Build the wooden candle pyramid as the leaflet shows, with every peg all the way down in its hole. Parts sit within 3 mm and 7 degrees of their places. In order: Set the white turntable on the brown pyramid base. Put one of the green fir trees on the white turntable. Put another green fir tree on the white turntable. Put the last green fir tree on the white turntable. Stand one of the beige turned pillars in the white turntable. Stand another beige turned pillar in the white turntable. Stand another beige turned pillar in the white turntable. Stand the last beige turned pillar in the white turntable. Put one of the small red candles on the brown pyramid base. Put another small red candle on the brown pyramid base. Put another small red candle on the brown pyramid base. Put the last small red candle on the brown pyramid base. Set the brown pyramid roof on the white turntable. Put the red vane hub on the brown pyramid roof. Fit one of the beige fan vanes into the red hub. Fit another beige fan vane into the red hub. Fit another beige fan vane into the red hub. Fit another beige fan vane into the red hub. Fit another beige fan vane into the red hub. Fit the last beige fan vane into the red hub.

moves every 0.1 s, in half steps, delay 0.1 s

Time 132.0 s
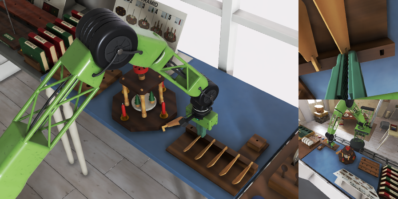C543 R538786509503600502428501569005e470637465

hold
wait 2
R498476499
R493450501
R470432518499494502500
R447430538498486504500
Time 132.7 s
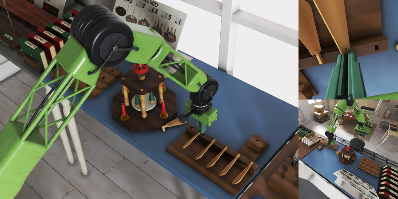C543 R537778509503600502428501569004e468634463

R430428554496482503500
R422428559497480501500
R421432563496480503500
R421432563496480503500
R421432563498478504500
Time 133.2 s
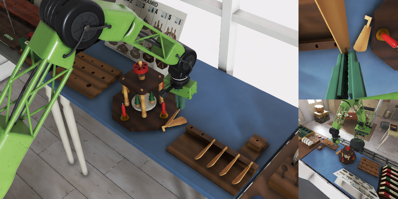C543 R517760524501600500417501556004e451622467

R421432563498478504500
R420430560496480503500
R419432562496480503500
R419432562496478503500
R424436560496480503500
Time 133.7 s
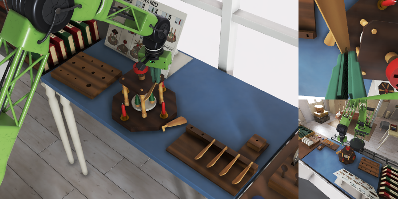C543 R496741541500600497407501538004e433613472

R432446553496482503500
R444464543496486503500
R466492527499490502500
R485518512
R495520504
